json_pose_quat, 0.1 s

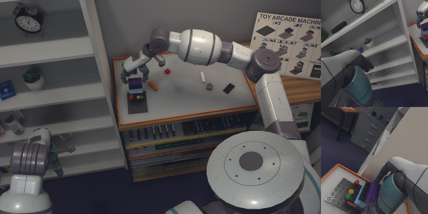R 836 43 124, 1 2 -100, 36 93 2, 42, tips 21 15 153, 21 102 154, 9 55 79. L 561 473 274, 0 0 -100, -100 0 0, 119, tips 21 14 152, 30 -130 154, 6 -130 154. Camera 28 340 1183, 49 -26 -83, -47 -88 0
{"right": {"position": [0.836, 0.043, 0.124], "rotation": [0.001, 0.184, 0.983, 0.011], "gripper": 0.042, "thumb": [0.021, 0.015, 0.153], "index": [0.021, 0.102, 0.154], "middle": [0.009, 0.055, 0.079]}, "left": {"position": [0.561, 0.473, 0.274], "rotation": [0.000, 0.707, -0.707, 0.000], "gripper": 0.119, "thumb": [0.021, 0.014, 0.152], "index": [0.030, -0.130, 0.154], "middle": [0.006, -0.130, 0.154]}}

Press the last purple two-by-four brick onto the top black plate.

{"right": {"gripper": 0.049, "thumb": [0.021, 0.010, 0.153], "index": [0.021, 0.105, 0.154], "middle": [0.009, 0.053, 0.089]}}
